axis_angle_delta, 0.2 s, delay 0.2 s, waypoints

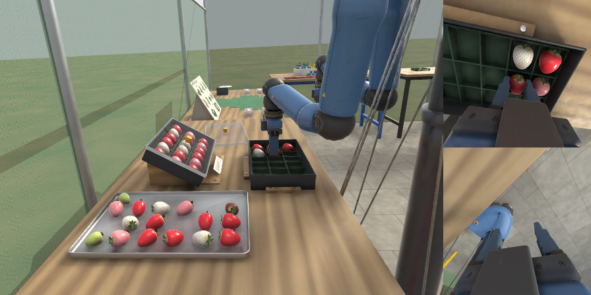R 308 -383 90, 0 0 -100, 1 -100 0, 71. L 372 -10 38, 0 0 -100, 50 -87 0, 32. Base. Camera -52 935 421, 54 -77 -34, -83 -55 -5

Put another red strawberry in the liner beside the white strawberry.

right position: 0.0 0.0 0.0; rotation: 0.06 -0.11 0.99 0.8
left position: 0.0 0.0 -0.3; rotation: -0.02 -0.04 1.00 0.4; gripper: 3.6
base: 0.0 0.0 0.0
